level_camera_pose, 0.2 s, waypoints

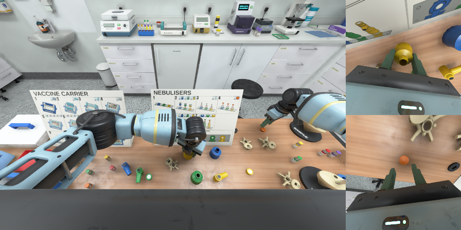R 536 540 383, -1 100 1, -92 0 -39, 43. L 80 556 222, 0 100 0, 87 0 -50, 43. Base. Head 0 50. Camera 592, 0 77 64, 100 0 0
R634635346499600501408500461043 L520639306500600500587500450043 B500500500 E500500

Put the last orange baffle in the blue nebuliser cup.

R634638343 L520639306500600500587500450034
